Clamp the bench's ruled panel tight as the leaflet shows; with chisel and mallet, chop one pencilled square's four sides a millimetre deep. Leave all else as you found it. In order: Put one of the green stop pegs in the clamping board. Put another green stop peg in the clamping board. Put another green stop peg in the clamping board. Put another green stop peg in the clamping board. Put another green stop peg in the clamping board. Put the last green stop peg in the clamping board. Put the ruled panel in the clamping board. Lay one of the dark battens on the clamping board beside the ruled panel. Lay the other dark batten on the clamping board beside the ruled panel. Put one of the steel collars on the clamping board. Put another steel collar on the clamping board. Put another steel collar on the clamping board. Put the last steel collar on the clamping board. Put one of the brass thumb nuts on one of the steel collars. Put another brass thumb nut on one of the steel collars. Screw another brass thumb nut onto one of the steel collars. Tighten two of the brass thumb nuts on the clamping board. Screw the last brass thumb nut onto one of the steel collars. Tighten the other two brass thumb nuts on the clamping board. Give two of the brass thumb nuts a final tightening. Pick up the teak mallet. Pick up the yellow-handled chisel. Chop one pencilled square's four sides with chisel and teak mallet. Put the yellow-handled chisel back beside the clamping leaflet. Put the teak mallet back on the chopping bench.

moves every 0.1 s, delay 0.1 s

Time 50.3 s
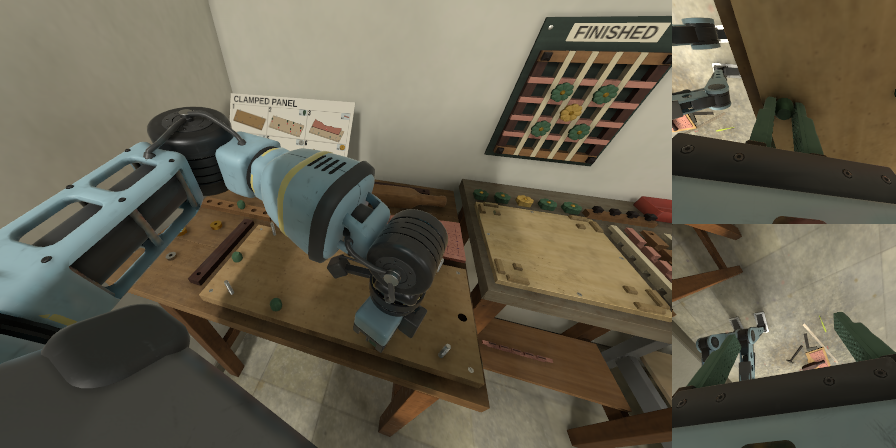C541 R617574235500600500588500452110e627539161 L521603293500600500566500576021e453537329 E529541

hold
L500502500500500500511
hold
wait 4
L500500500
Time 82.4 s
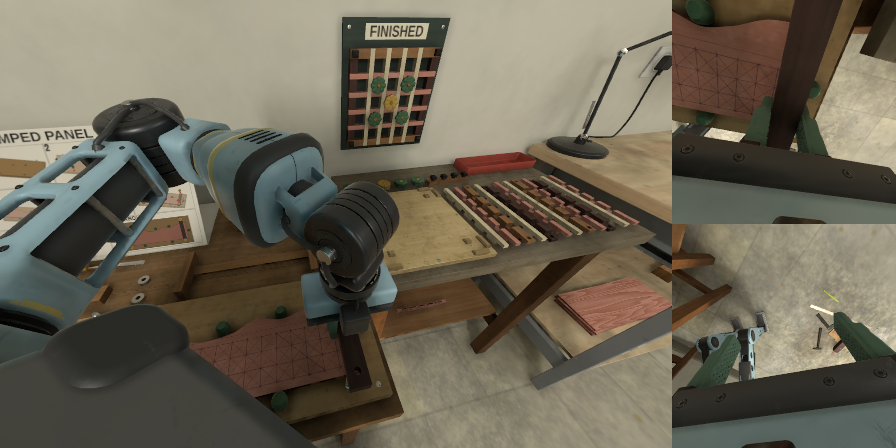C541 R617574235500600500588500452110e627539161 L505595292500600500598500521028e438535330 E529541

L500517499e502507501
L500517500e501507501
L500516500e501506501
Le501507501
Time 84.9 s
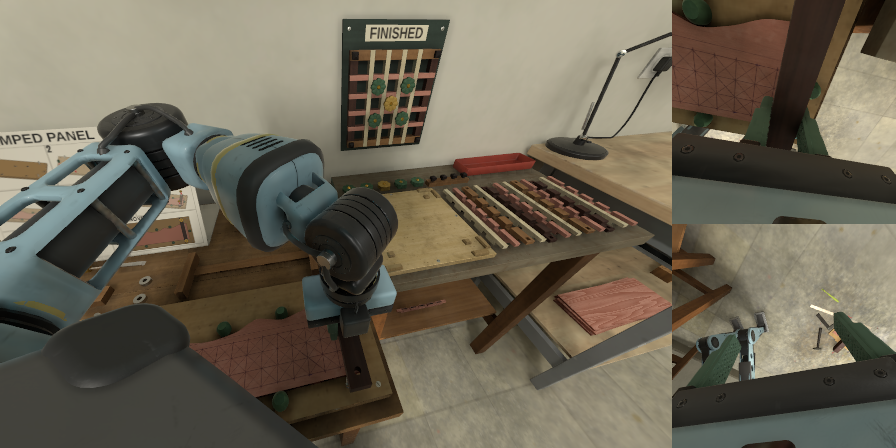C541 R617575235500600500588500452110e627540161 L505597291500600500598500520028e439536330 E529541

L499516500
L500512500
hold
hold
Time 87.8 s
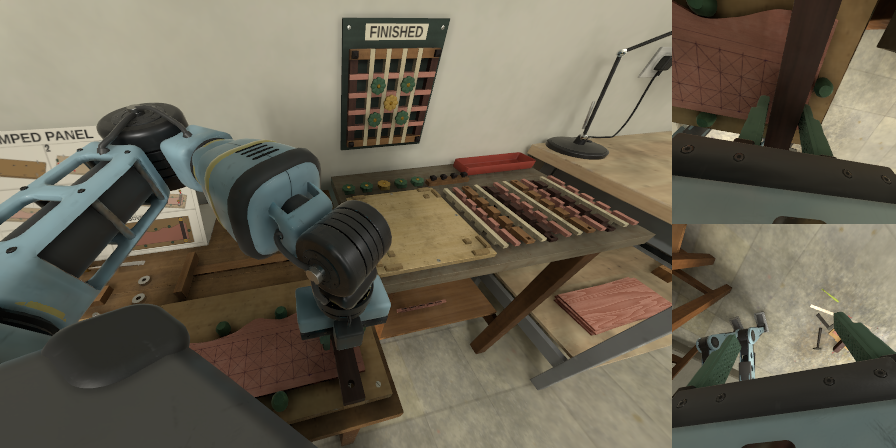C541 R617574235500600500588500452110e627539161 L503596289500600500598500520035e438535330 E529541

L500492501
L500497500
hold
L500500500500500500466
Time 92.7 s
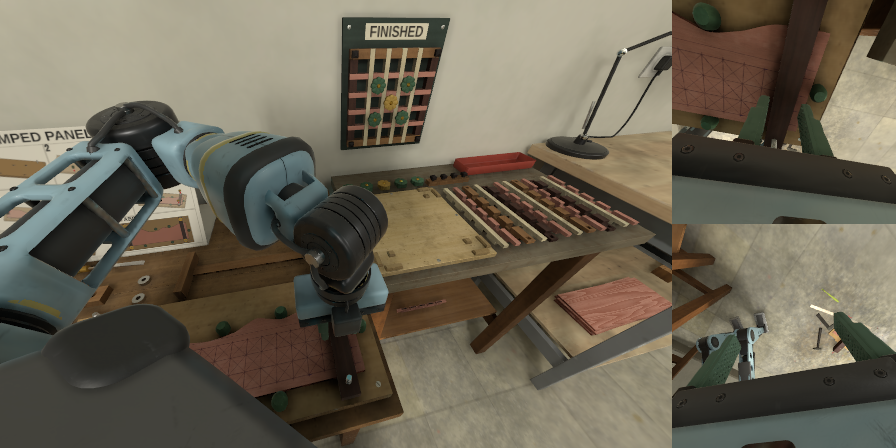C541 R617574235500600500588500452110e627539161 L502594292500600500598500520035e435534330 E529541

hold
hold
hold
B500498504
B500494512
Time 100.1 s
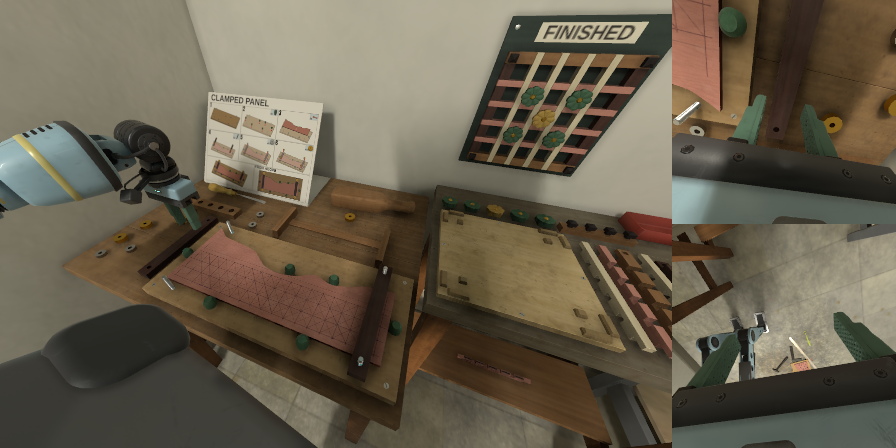C541 R617574235500600500588500452110e627539161 L406600361500600500407500537042e368547294 E529541

L498517493
L499514497
L500508500500499500500
hold
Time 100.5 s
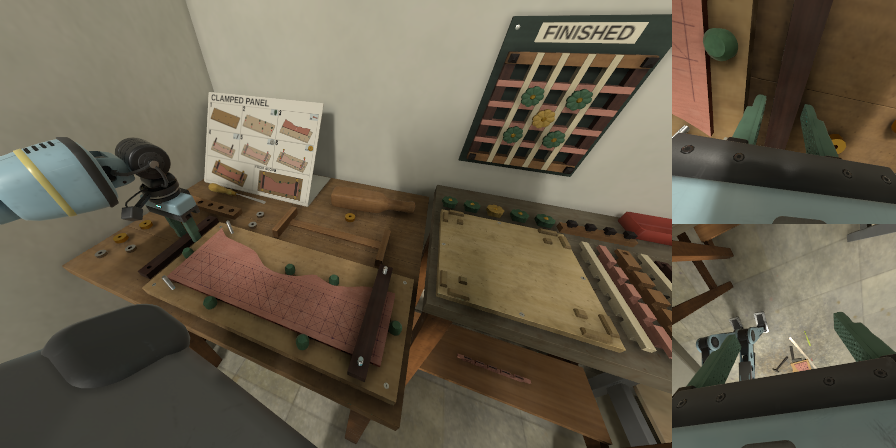C541 R617574235500600500588500452110e627539161 L405607358500600501407500537042e367548291 E529541

L500500500
L500500500500500500460
L500500500500500500460
L500500500500500500467
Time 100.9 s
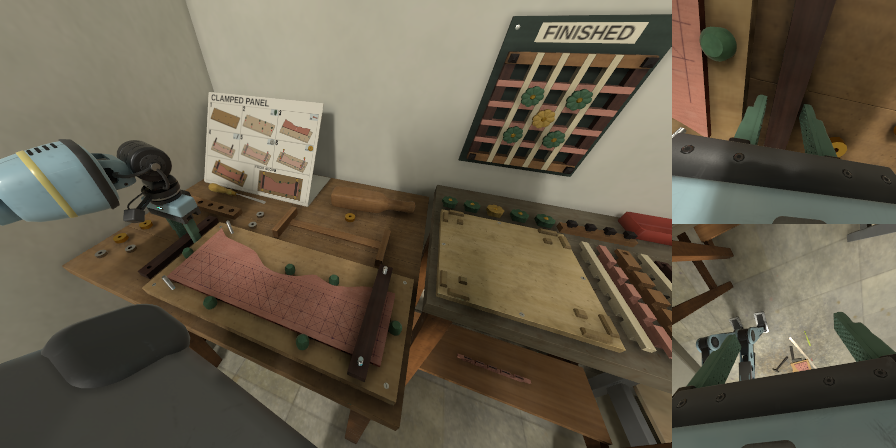C541 R617574235500600500588500452110e627539161 L405608358500600501407500536033e367548291 E529541

hold
hold
hold
L500488500
L501475499
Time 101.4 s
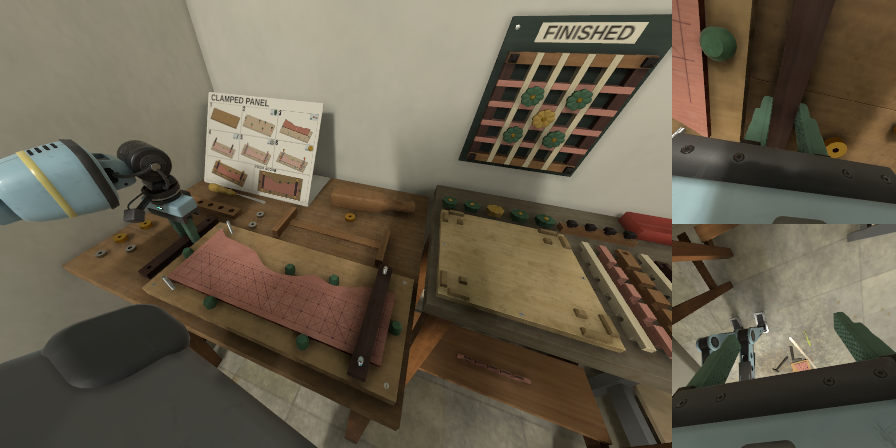C541 R617574235500600500588500452110e627539161 L405608358500600500407500536027e367548291 E529541

L506463497
L511460493500501500500
L521466487
L530478480
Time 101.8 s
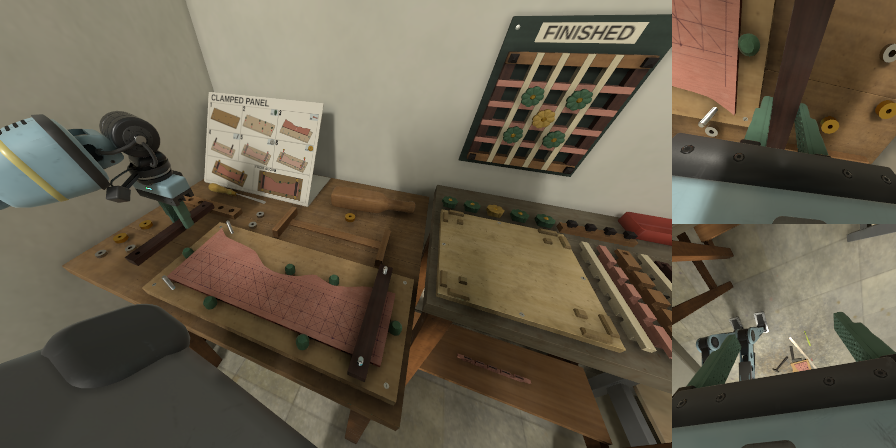C541 R617574235500600500588500452110e627539161 L408592356500600501407500536027e367547291 E529541

L535489476
L536498476499501500500
L530504480
L522506485
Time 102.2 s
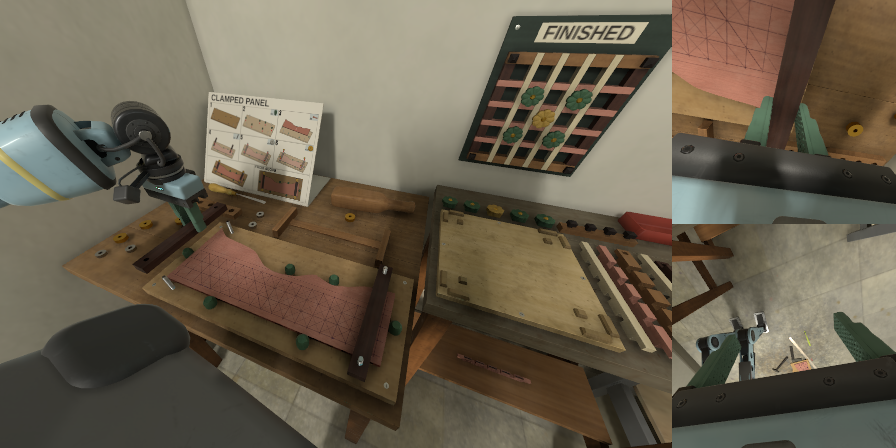C541 R617574235500600500588500452110e627539161 L423589346500600501407499537027e368546293 E529541

L512504492
hold
L500500500
hold
hold
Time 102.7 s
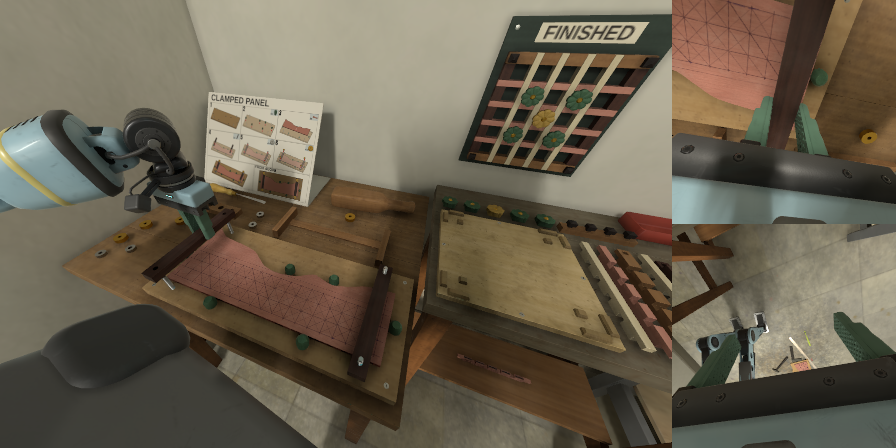C541 R617574235500600500588500452110e627539161 L427590343500600500407500537027e369546294 E529541

L500503500500499500500
L499505501500498500500
L499505501
L500504500
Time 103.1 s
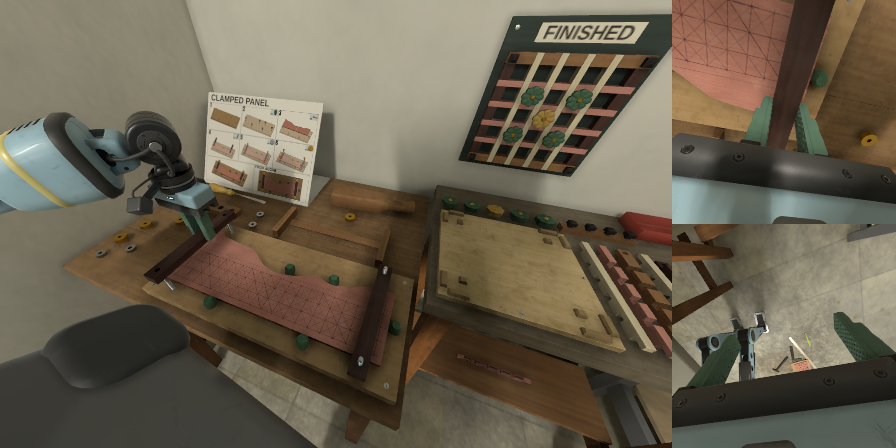C541 R617574235500600500588500452110e627539161 L427591344500600500407500536027e369546294 E529541

L500504500
L500506500
L500510500
L500514500
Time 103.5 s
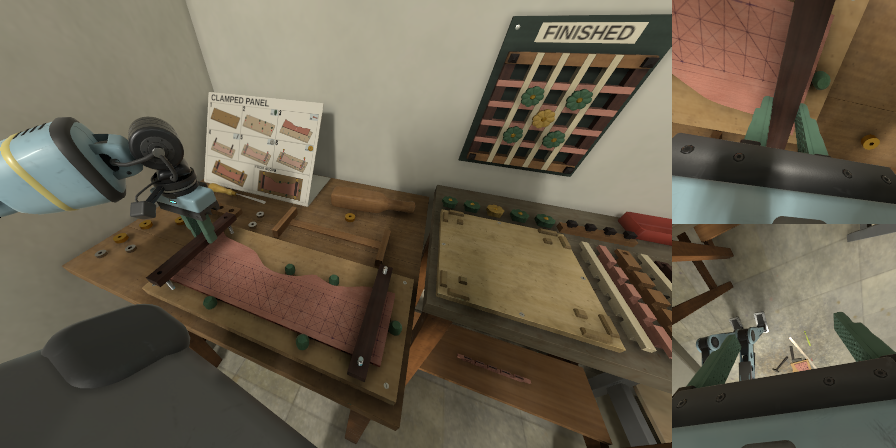C541 R617574235500600500588500452110e627539161 L427595344500600500407500536027e368547294 E529541

L500516500
L500517500
L500511500
hold
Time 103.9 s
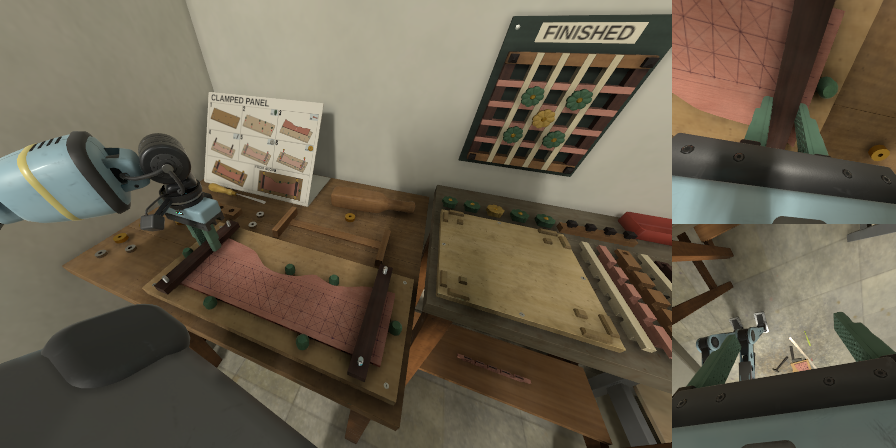C541 R617574235500600500588500452110e627539161 L427601344500600500407500536028e368547293 E529541

hold
L500500500
hold
hold
hold
L500500500500500500510
L500500500500500500508
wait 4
L499495500
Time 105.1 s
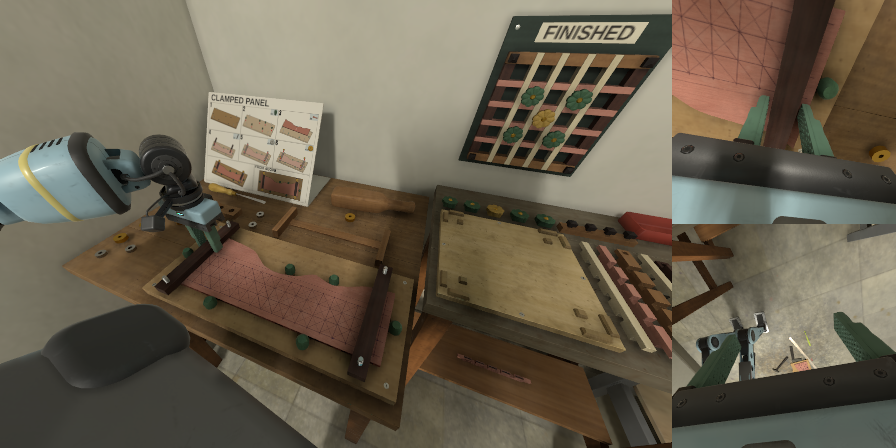C541 R617574235500600500588500452110e627539161 L427601344500600500407500536035e368547293 E529541

L496484500
L487477501
L469481501
L454489501
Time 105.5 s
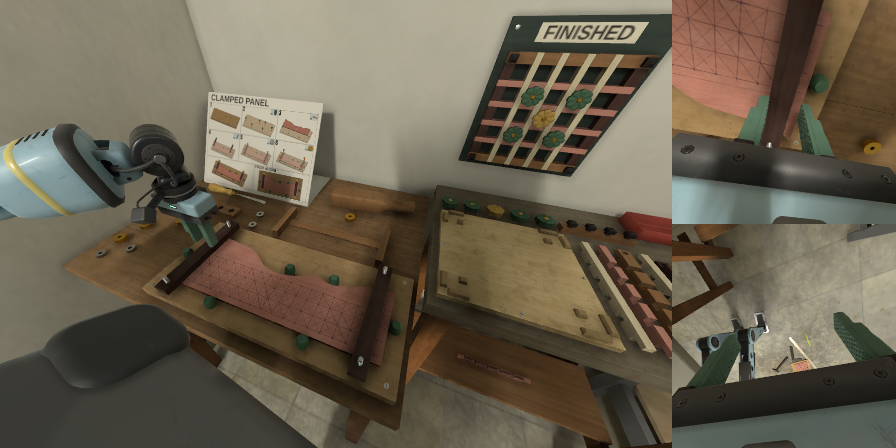C541 R617574235500600500588500452110e627539161 L424595344500600500407500536035e367547292 E529541

L448495501
L448499502
L448500502e489503476
L447500501e491504477
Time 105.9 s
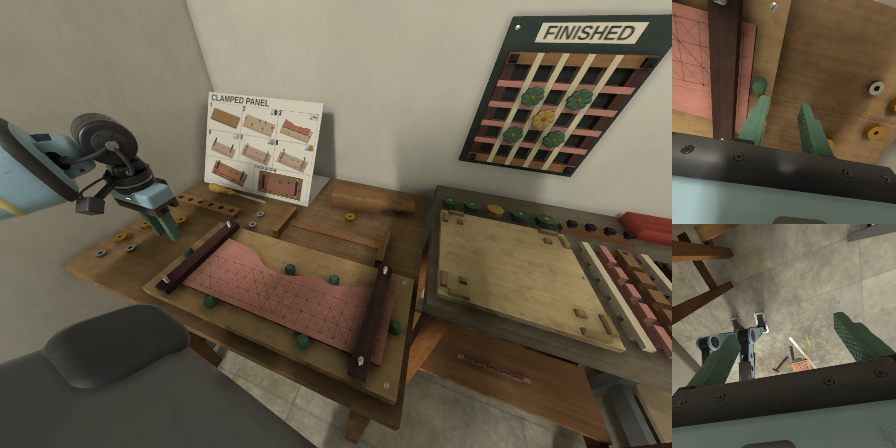C541 R617574235500600500588500452110e627539161 L404592344500600500407500536035e361547280 E529541

L447500501e493503480
L448502502e495501485
L449504502e496501487
L450509502e497501490
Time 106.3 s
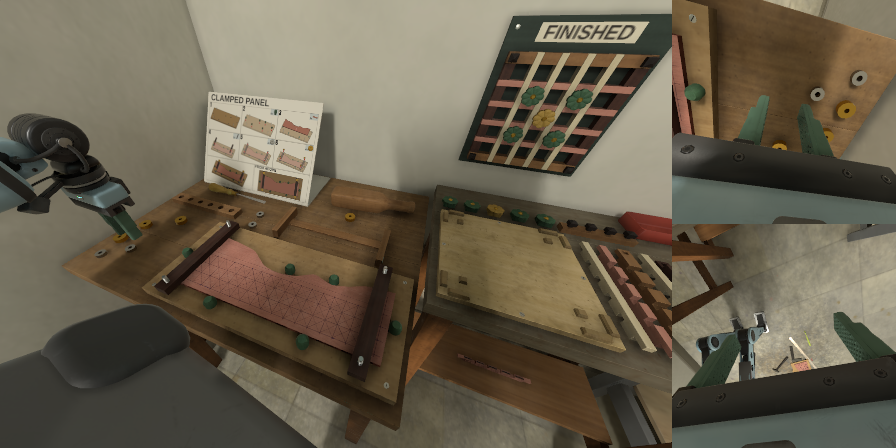C541 R617574235500600500588500452110e627539161 L378592345500600500407500536035e358548271 E529541

L452518501e498500493
L458523501e498502495
L468524500
L480519501
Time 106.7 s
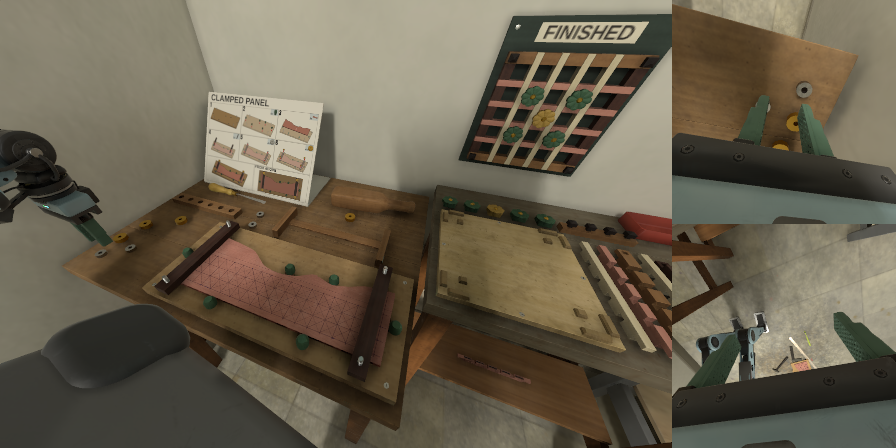C542 R617574235500600500588500452110e627539161 L360599346500600500407500536035e357549269 E529541

L491510500
hold
hold
hold
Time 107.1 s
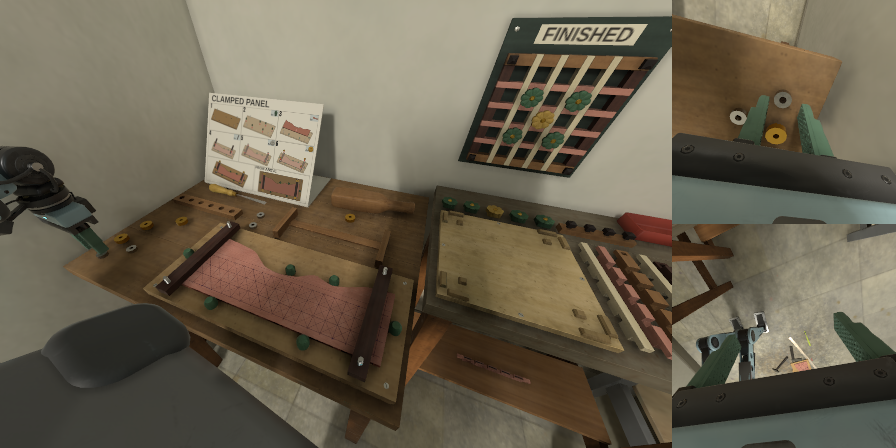C541 R617575235500600500588500452110e627539161 L355605346500600500407500536035e357549269 E529541

L500505499
L501510498
L501512498
L500510499
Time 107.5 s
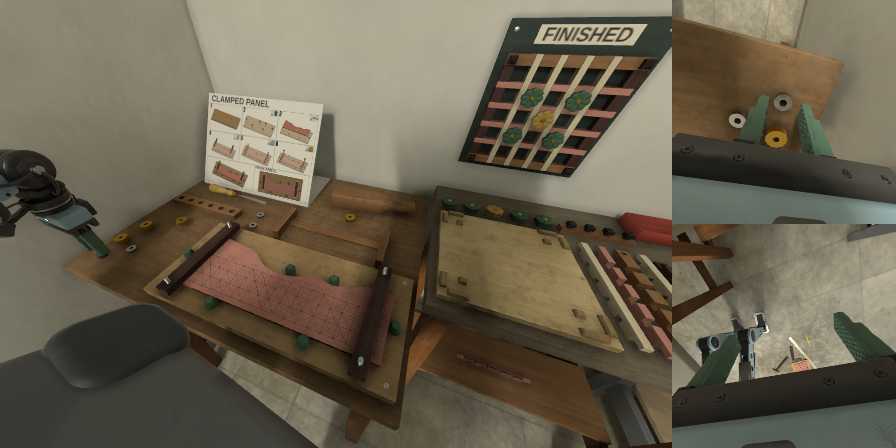C541 R617575235500600500588500452110e627539161 L355607346500600500407500536035e357549268 E529541

L500506500
hold
hold
L500500500500500500465
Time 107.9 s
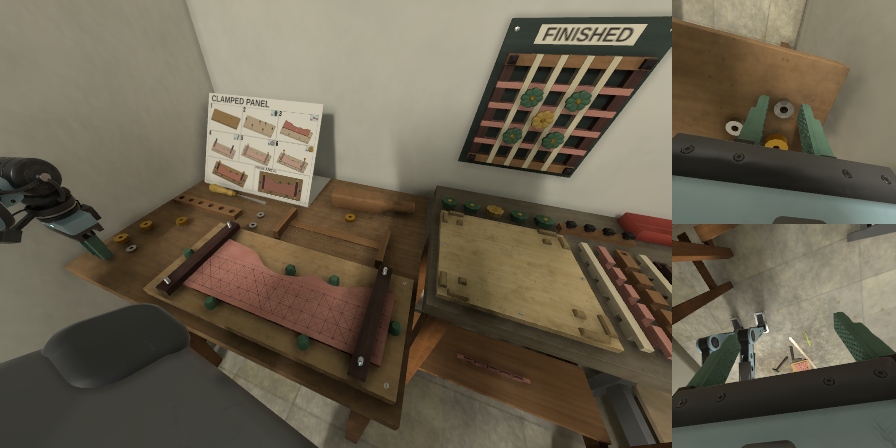C541 R617575235500600500588500452110e627539161 L355610345500600500407500536035e357549268 E529541

hold
hold
hold
hold
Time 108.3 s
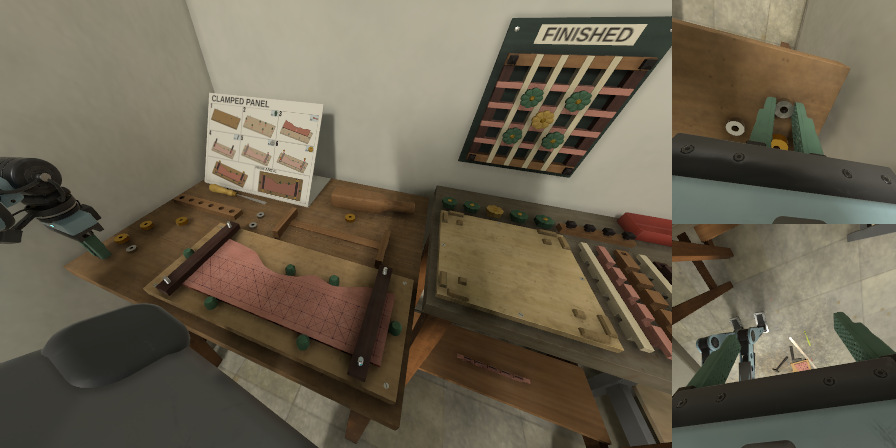C541 R617575235500600500588500452110e627539161 L355610345500600500407500536020e357549268 E529541

hold
L502485500
L504470498
L512461494e499499495
L521459489e498502492
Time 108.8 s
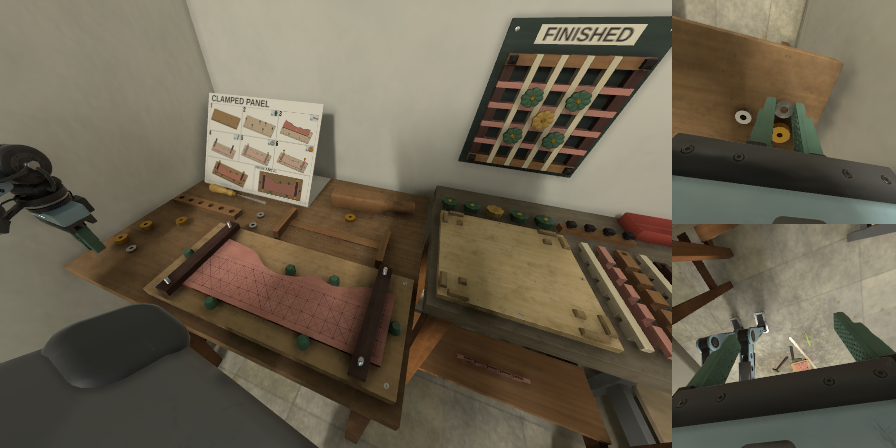C541 R617575235500600500588500452110e627539161 L357601345500600500407500536020e357548267 E529541

L531464484
L537473480
L543487477e498494488
L546496475
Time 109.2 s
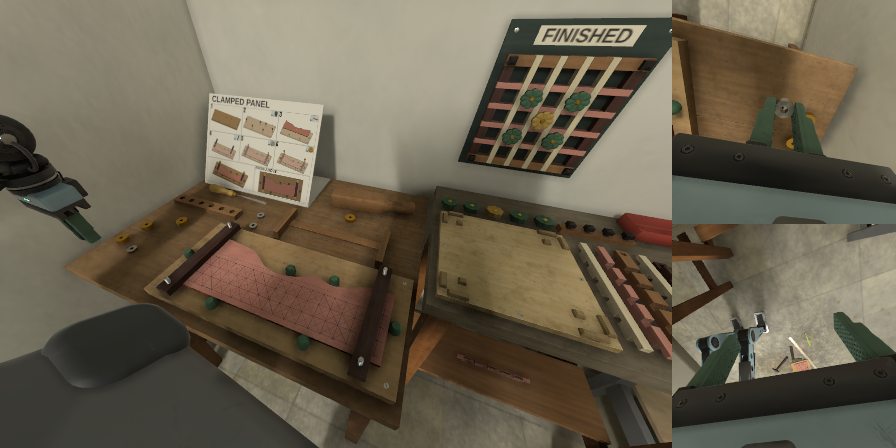C541 R617575235500600500588500452110e627539161 L373587336499600501407499536020e356548262 E529541

L547500474
L547500475
L547501475e500501499
L548502475e500503503
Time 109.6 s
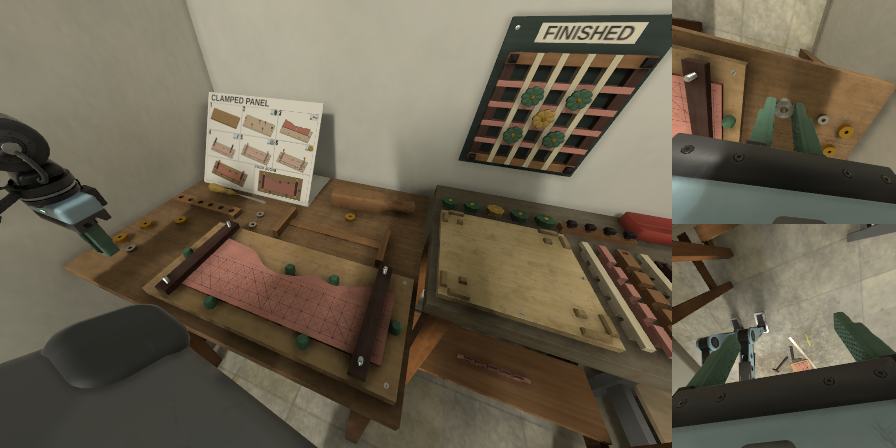C541 R617574235500600500588500452110e627539161 L393586325499600501407499536020e355546259 E529541

L548505475e501501507
L545508476e501499509
L537511480e502501511
L528511485
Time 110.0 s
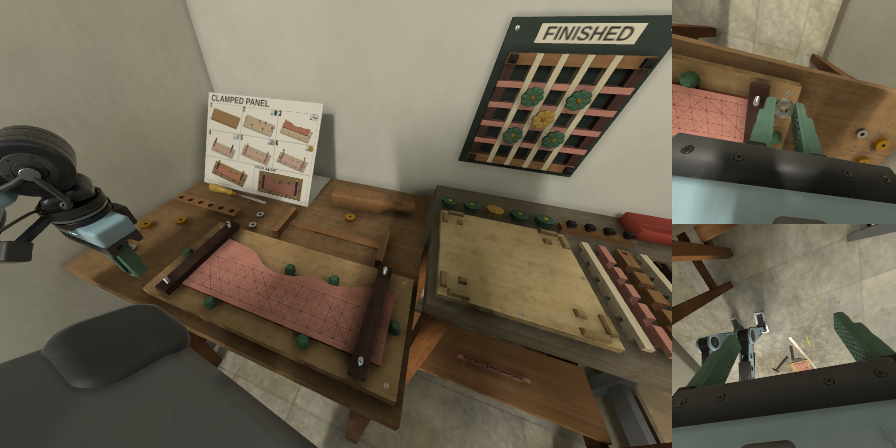C541 R617574235500600500588500452110e627539161 L411590315499600501407499536020e356547263 E529541

L516508492
hold
hold
hold
L504502509500500499500
